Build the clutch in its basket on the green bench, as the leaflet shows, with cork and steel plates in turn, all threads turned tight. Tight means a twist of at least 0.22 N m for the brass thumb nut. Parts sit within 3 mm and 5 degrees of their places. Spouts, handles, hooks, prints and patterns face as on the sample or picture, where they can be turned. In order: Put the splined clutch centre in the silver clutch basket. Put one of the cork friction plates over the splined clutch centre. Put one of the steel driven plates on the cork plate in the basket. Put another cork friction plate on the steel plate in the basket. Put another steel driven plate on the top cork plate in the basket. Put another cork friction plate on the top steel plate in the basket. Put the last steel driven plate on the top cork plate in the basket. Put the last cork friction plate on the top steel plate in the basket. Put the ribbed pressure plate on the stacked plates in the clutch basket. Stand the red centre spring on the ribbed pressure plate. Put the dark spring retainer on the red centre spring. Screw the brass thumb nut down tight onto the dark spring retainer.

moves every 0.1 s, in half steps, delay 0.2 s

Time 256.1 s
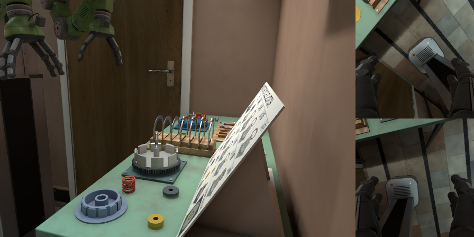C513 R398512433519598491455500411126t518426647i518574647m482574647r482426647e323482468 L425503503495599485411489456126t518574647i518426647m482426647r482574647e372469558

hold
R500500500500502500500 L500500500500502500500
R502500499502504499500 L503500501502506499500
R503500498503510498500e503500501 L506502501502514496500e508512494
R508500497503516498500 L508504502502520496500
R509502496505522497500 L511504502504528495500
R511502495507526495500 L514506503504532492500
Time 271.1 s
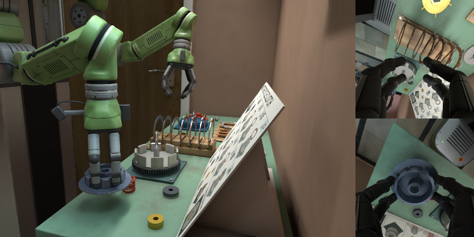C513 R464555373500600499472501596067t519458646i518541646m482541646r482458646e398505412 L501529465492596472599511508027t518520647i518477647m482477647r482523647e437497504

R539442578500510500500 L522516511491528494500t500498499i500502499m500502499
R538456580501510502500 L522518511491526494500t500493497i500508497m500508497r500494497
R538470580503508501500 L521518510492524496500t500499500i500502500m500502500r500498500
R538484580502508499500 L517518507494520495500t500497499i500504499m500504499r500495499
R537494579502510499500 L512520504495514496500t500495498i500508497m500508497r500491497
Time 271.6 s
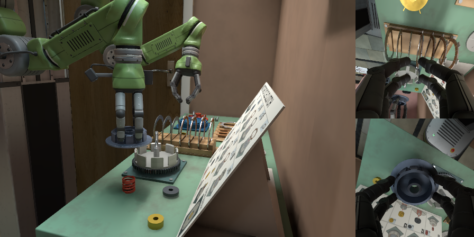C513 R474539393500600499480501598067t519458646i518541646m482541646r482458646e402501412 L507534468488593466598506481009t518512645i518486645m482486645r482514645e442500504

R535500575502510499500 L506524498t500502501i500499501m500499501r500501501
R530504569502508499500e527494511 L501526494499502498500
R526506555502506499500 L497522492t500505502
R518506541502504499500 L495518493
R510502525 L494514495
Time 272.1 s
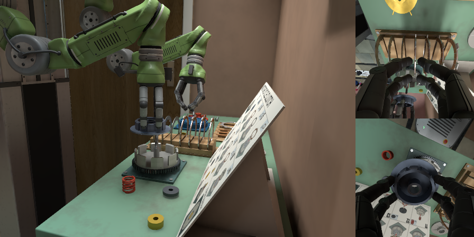C513 R484539414500600499488501599067t519458646i518541646m482541646r482458646e411500415 L510541467486592464596503472011t518513647i518487646m482487646r482513646e445503503

R504502512500502500500 L495508496500500500500
hold
hold
R497498499
hold
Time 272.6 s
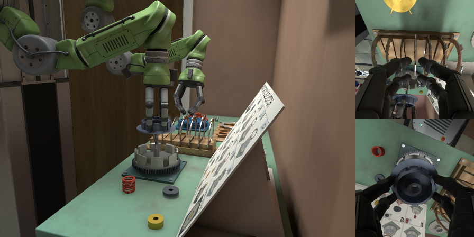C513 R486540418500600499490501599067t519458646i518541646m482541646r482458646e412500416 L509543467486592464596503472012t518514647i518486647m482486647r482514647e444504503

R497500499
R497508499501498497500 L499502498
R500518500 L499506496
R500536500 L497514492
R500552500502500499500 L494520492
R498560501 L494520492
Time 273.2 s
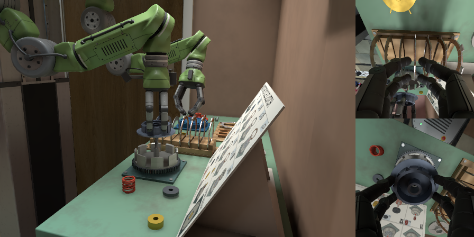C513 R486543418501600500489501599067t519458646i518541646m482541646r482458646e412501416 L509544466486592464596503472012t518514647i518486647m482486647r482514647e444504503

R497560499 L495512493502500499500
R497552499 L496506498
R497540499 L497500499500500500500
R497526499
R498512501
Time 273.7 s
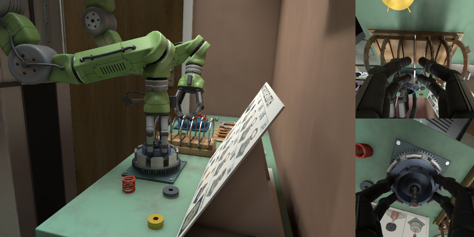C513 R486559418501600500489500599067t519458646i518541646m482541646r482458646e409505416 L509548465486592464596503472012t518514647i518486647m482486647r482513647e443506503

R498504501 Lr500501500
hold
R497498499 Lr500502500
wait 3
Rt500507499i500490499m500490499r500511499 Lt500495500i500505500m500505500r500497501
Rt501500500i500500501m500499500r500501500
Rt500499500i500501500m500501500r500499500 Lt500495500i500505500m500505500r500496500
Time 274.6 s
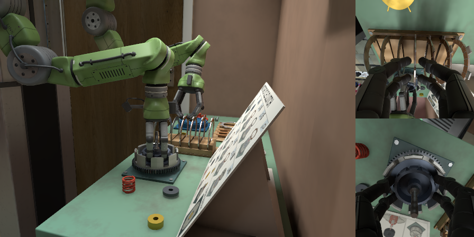C513 R486562418501600500489500599067t519458646i518541646m482541646r482458646e409506416 L509548464486592464596504472012t518514647i518486647m482486647r482513646e444505503

Rt500498500i500501500m500501500r500498500 Lt500495500i500505500m500505500r500494500
Rt499498500i500502500m500502500r500498500 Lt500495500i500505500m500505500r500494500
Rt500497500i500502500m500502500r500498500 Lt500499500i500501500m500505500r500495500
Rt500497500i500504500m500504500r500496500 Lt500495497i500508496m500508496r500493496
Ri500503500r500497500 Lt500487493i500520489m500520489r500482490
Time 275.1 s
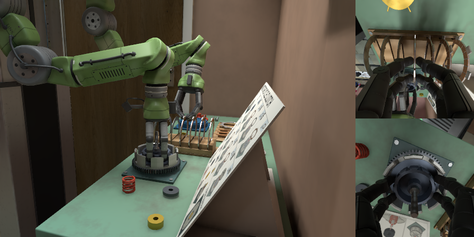C513 R486562418501600500489500599072t519455646i518544647m482543647r482456646e409506416 L509548464486592464596504472001t518508647i518491647m482491647r482509647e444505503

Lt500479488i500530482m500529481r500472482
Rm500504500 Lt500478487i500531481m500531480r500470481
R498494501i500503500r500497500 Lm500530481
R498484501m500504500
R497478499i500503499m500504500
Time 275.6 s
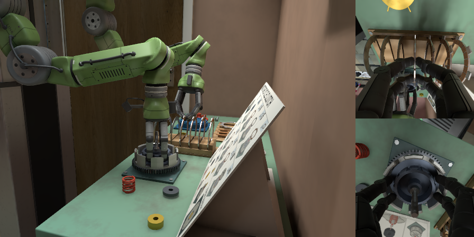C513 R486562418501600500489500599076t519453646i518545647m482545647r482455647e409506416 L509548464486592464596504472000t518506646i518493646m482494646r482507646e444505503

R497480499
R498486501i500501500m500501500
Ri500499500m500499500r500501500
hold
hold
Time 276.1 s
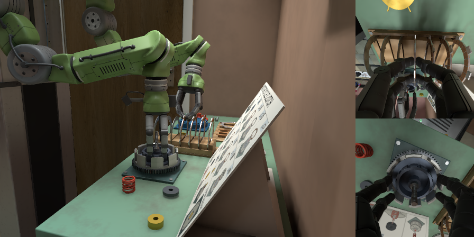C513 R486557418501600500489500599080t519453646i518548646m482549647r482452647e409505416 L509548464486592464596504472000t518506646i518493646m482494646r482507646e444505503

R497494499t500494500i500506500m500505500r500494500 L498490501
R497486499499500498500t499488500i500512500m500511500r500488500 L498480501
R497474499498498494500t499484500i500516500m500516500r500483500 L499462498
R496462501499496488500t500483500i500518500m500518500r500482500 L499444496
R492458503496494481500t500484500i500516500m500517500r500484500 L496430488
R487458506495490472500t500489500i500511500e476504500 L492422474e514454493
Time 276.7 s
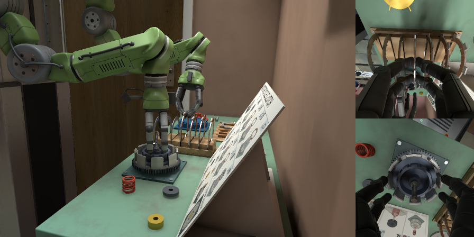C513 R486553418504600500488501599105t518439647i518560647m482560647r482440647e407505416 L509542464486592464596503472000t518506646i518493646m482494646r482507646e445503503

R480460509493488466500r500495500e471510500 L488420457499498503500e512440489
R475466513494488463500t500499500e463512499 L485424443499494506500e511436488
R473472517494490460500 L485438435498488511500e511444485
R475472517494490460500 L485454435496482515500e511454485
R488468521496488462500 L487474443494476519500e509472489
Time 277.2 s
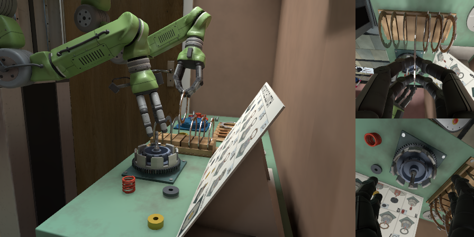C513 R484544420527596496481509598126t518425647i518574647m482575647r482426647e394509415 L507524456485592464596505474000t518506646i518493646m482494646r482507646e447492501

R501468526496488462500 L489490456494474519500
R513468530494488463500 L496498473494474519500
R522466531494488463500 L500500490494474519500
R524468532494488463500 L503502501494478516500
R524468532494488463500 L501502504496484512500
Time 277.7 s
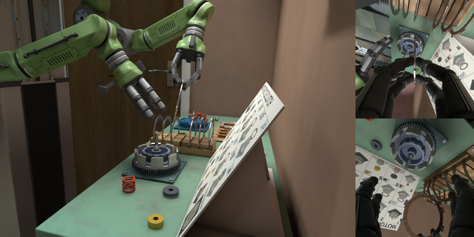C513 R484534427563578497476524594126t518426646i518574647m482574647r482426647e373508409 L504518442478587456597523497000t518506646i518493646m482494646r482507646e450485498

R523468530494488463500 L499500503497490507500
R525470529496488462500e480482482
R526478523496488462500
R527486518494488463500
R525500512494490467500
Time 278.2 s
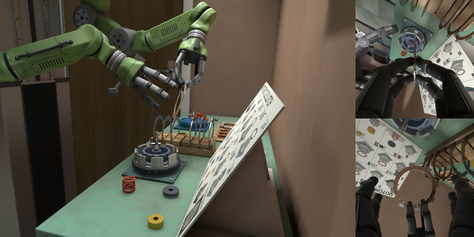C513 R491526435583555500476536590126t518426646i518574647m482574647r482426647e369506405 L505518442476584451595531506000t518506646i518493646m482494646r482507646e450484499

R522504507496492473500
R516504501498494482500
R510502500
hold
hold
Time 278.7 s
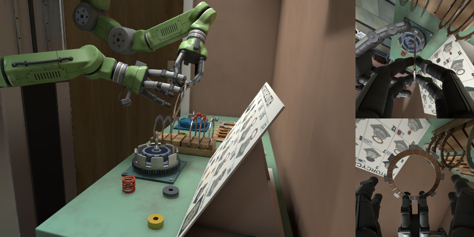C513 R498525437595531506479545587126t518426646i518574647m482574647r482426647e367505405 L505518442476584451595530506000t518506646i518493646m482494646r482507646e450484499

hold
R503500501501500497500e504516502
R508502502
R512502504501500497500
R512502504
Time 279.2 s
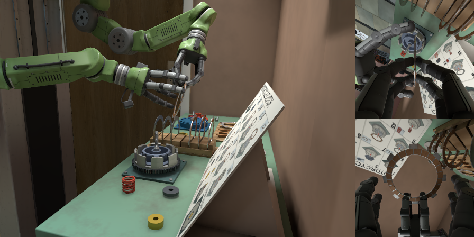C513 R500525438595530507480545587126t518426646i518574647m482574647r482426647e368508406 L505519442476584451595530506000t518506646i518493646m482494646r482507646e450485499

hold
R500500500
hold
hold
Rt500503500i500497500m500497500r500503500
Rt500506500i500495500m500495500r500505500
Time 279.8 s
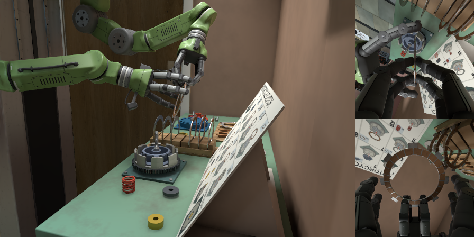C513 R501525438595529507480545587126t518426646i518574647m482574647r482426647e370508406 L505518442476584451595530506000t518506646i518493646m482494646r482507646e450485499

hold
Rt500504500i500496500m500496500r500504500
R498498501i500499500m500498500r500501500
Rt500503502i500494502m500495502r500505502
Rr500505502
Rt500504501i500493501m500495501r500506501
Ri500495501
hold
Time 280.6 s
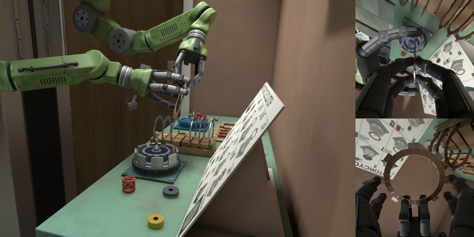C513 R502525438595529507480545587119t518432648i518567648m482564649r482436649e370508406 L505518442476584451595530506000t518506646i518493646m482494646r482507646e450485499

hold
R497500499 Lt500484492i500523487m500523487r500477487
L497500499t500494497i500508496m500508496r500492496
R497502499 L498498501t500501500i500499500m500499500r500501500
R496504498 L499492506t500501500i500499500m500499500r500501500
R495508496 L505478514t500502500i500499500m500499500r500501500
R494512492 L506468520t500502500i500499500m500499500r500502500
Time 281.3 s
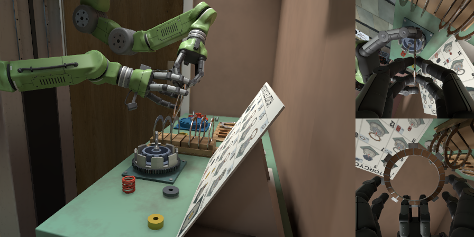C513 R502526438595529507480545587118t518432647i518567647m482562649r482438648e370508406 L505518442476584451595530506001t518508646i518491647m482492647r482509646e450485499

R494508492499500506500 L505478521501504497500t500505500i500496500m500495500r500504500
R492508491499502513500 L500496522504510492500i500495500r500505500
R492506488499502523500 L495516528508518487500t500504500
R491506487499502530500 L492530535509524482500
R488508486499502537500e510504508 L490542541510526479500m500499500e474518508
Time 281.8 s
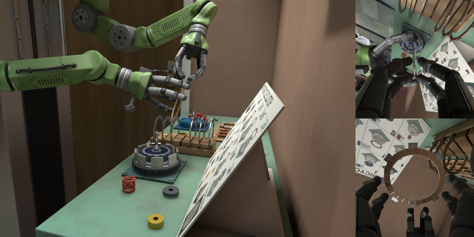C513 R500529435592538506477544587118t518433647i518567647m482562649r482438648e369508407 L506515448477586455597525500010t518513646i518487646m482487646r482513646e450483500

R490508485498502540500e534508518 L489546547511528478500m500499500
R491508487498502540500 L488548550511528478500
R490508485498502540500 L490550548511524480500
R489508484497502541500 L490550546509518484500
R490510482497502541500 L491548543506512491500
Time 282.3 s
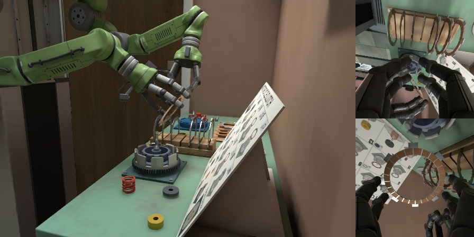C513 R497532431573568504464534587118t518433647i518567647m482562649r482438648e379510412 L504528461486594468597507477012t518514646i518486646m482486647r482514646e442490503

R490512482498502540500 L491546533
R490510482498502540500 L492544520
R491510484497504541500 L493538507
R491510484497504541500 L493532497
R490512482496502539500 L494522495
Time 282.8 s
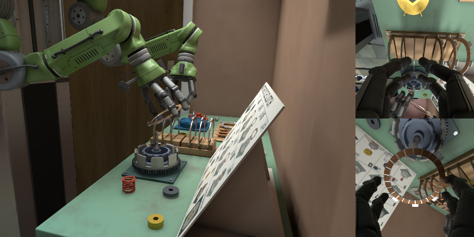C513 R494536427547588502455522587118t518433647i518567647m482562649r482438648e392510415 L502540468487595471596504472012t518514646i518486646m482486647r482514646e437496504

R490512482497502538500 L495512496
R490514482497504538500
R491518484499504537500
R492530488499502530500
R494544492498500521500
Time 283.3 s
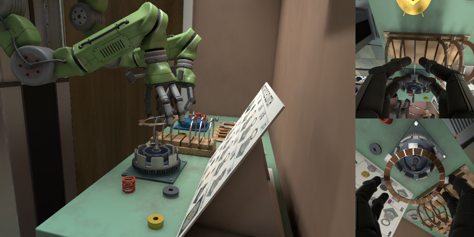C513 R491541421510600499452506588118t518433647i518567647m482562649r482438648e413505417 L501544467488595471596504472012t518514646i518486646m482486647r482514646e436498505

R495556496499500513500
R496558498
R497544499
R498526501
R497512499
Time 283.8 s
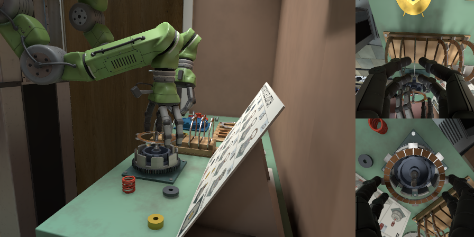C513 R490553420498600498452501588118t518433647i518567647m482562649r482438648e416505417 L501544467488595471596504472012t518514646i518486646m482486647r482514646e436498505

hold
hold
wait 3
R497498499
hold
hold
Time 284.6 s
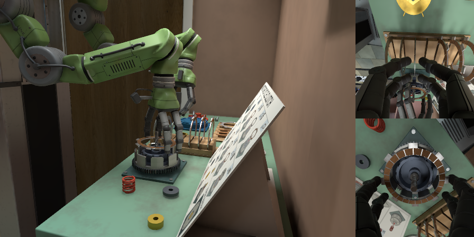C513 R490556420499600498452501588118t518433647i518567647m482562649r482438648e415506416 L501544467488595471596504472012t518514646i518486646m482486647r482514646e436498505

R496510498501500497500 L498504497501500497500
R496524498503502493500 L497510495
R497538499503502493500 L495518493499502498500
R497542499 L495524493
R498532501 L495518493
R498518501 L496510498
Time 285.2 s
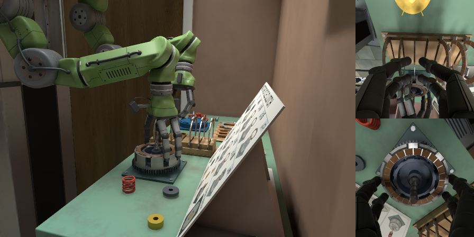C513 R490563420502600500453501588118t518433647i518567647m482562649r482438648e412508416 L501548466488595471596503471012t518514646i518486646m482486647r482514646e435500505

L497502499
R497500499
hold
hold
Rt500503501 Lt500499500i500501500m500501500r500499500
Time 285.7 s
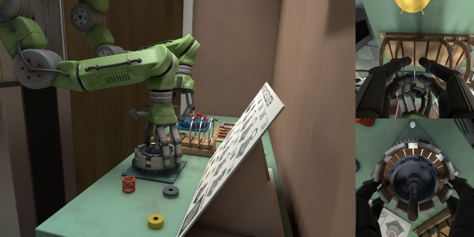C513 R490566420502600500453502588118t518433647i518567647m482562649r482438648e412508416 L501549466489595471596503471012t518514646i518486646m482486647r482514646e434500505

Rt500501500i500498500 Lt500495500i500505500m500505500r500496500
Rt500499500i500501500
Rm500501500r500499500 Lt500495500i500505500m500505500r500496500
Rt500498500i500502500m500502500r500498500 Lt500495500i500505500m500505500r500495500
Rt500498500i500502500m500503500r500497500 Lt500495500i500505500m500505500
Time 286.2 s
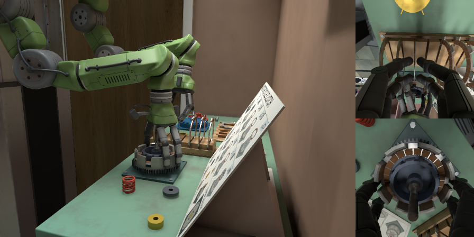C513 R490566420502600500453501588121t518431647i518568647m482562649r482438648e411508416 L501549466489595471596503471003t518509646i518490647m482490647r482510646e434500505

Li500505500r500495500
Rm500503499r500496499 Lt500495497i500508496m500508496r500493496
Rm500504499r500495499 Lt500487493i500520489m500519489r500481490
Rm500504499r500495499 Lt500480488i500530481m500529481r500472482
Rm500504499r500496499 Lt500479488i500530481m500530481r500471482
Ri500501500 Lt500479488m500529482
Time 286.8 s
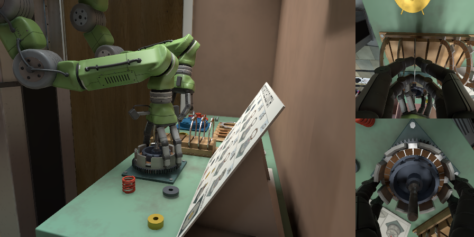C513 R490566420502600500453501588125t518429647i518570647m482567648r482432648e411508416 L501549466489595471596503471000t518506646i518494646m482494646r482507646e434500505

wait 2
R497488499i500499500 L497490499i500529481
R497474499i500499500 L499478498
R497454499 L499458498
R498436501501500497500 L499442498
R492428503500498490500 L496428488
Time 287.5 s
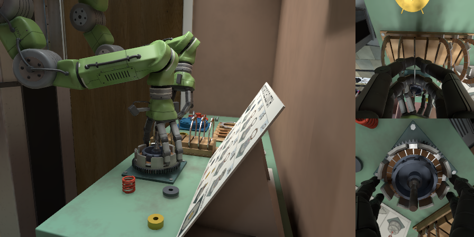C513 R490560420502600500453502588125t518429647i518570647m482570647r482430647e412508416 L501545465489595471596503471000t518506646i518494646m482495646r482506645e435499505

R482430502499498481500 L493418473
R472442505500498471500 L491416455499496503500
R464456508501496466500 L489422442497492507500
R462466509500496461500 L491438434495488511500
R467470513500498461500 L497456432491482516500
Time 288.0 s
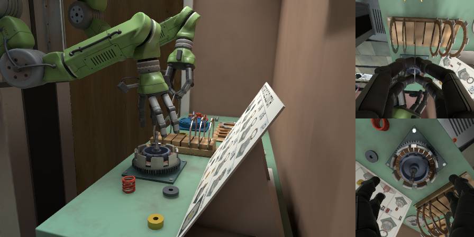C513 R485544421523597500452511587125t518429647i518570647m482570647r482430647e398509415 L500524457488595470597504474000t518506646i518494646m482495646r482506645e439489503

R481472518500498461500 L506478442489476520500
R496470522500496461500 L511492456488472521500
R509468528502496460500 L516500474488472521500
R519468531502496460500 L519504489489474520500
R523468533500496461500 L516504499490478517500
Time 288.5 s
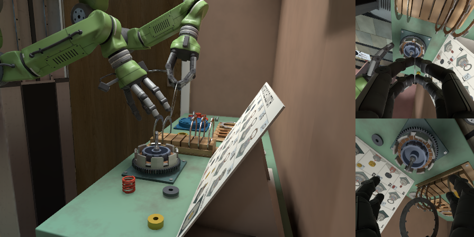C513 R483535426556583501457528586125t518429647i518570647m482570647r482430647e376508412 L501518442479589459598520495000t518506646i518494646m482495646r482506645e447484499

R523466533500496461500 L511502502492484513500
R524466532500496458500 L506500501495490506500
R525472529500496458500 L503498501
R524480525500496458500
R525488519500496461500 L498498501500500500500
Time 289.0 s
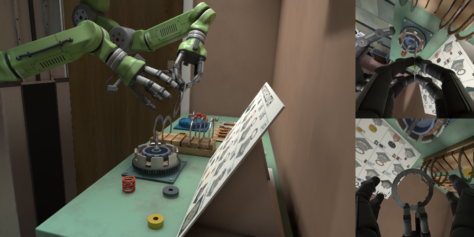C513 R491526434582557503467542585125t518429647i518570647m482570647r482430647e369507406 L504519442477584451595530506000t518506646i518494646m482495646r482506645e449484499

R525496512501498466500
R523504506500498471500
R517506503499498481500
R508502502502498492500
R503500501
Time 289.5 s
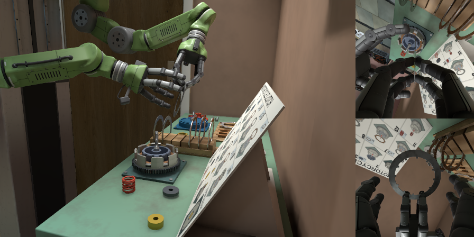C513 R498524437595532505478550584125t518429647i518570647m482570647r482430647e367507405 L505519442477584451595530506000t518506646i518494646m482495646r482506645e449484499

hold
R498498501499500498500
hold
hold
R504502502499500498500t500503500i500498500m500498500r500502500
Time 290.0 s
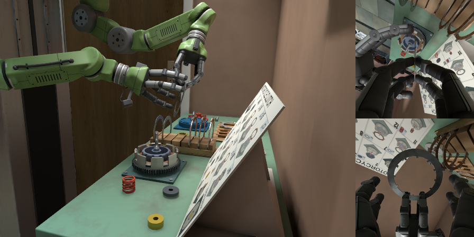C513 R498524438595531506479550584125t518429647i518570647m482570647r482430647e368507405 L505519442477584451595530506000t518506646i518494646m482495646r482506645e449484499

R509504506498498497500t500504501i500495501m500496501r500505501
R512504504499498496500t500512503i500483504m500483504r500517504
R513502501t500501500i500498500m500499500r500502500
R508500502t500508501i500487502m500487502r500513502
Rt500514501i500477501m500478501r500522501
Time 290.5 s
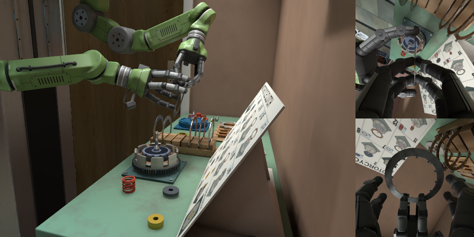C513 R501525438596529507479551584107t518437649i518560649m482560649r482440649e370508406 L505519442477584451595530506000t518506646i518494646m482495646r482506645e449484499

Rt500496499i500506498m500506498r500494498 Lm500528483r500472483
Rt500492498i500511497
Rt500491497i500513496r500480496
Rt500496499i500507498r500491498
Rt500508500i500496500m500498499r500502499
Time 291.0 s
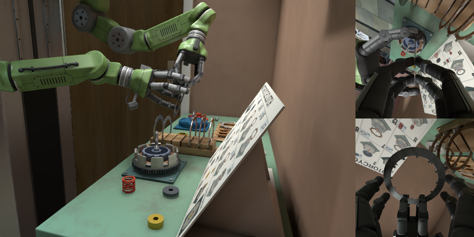C513 R502525438596529507479551584115t518434647i518565647m482563648r482438648e370508406 L505519442477584451595530506000t518505646i518494646m482495646r482506645e449484499

R496500501i500493501
hold
Ri500495500m500496500r500504500
Rt500499501i500497501r500503501
Rt500501501i500494501m500495501r500506501
hold
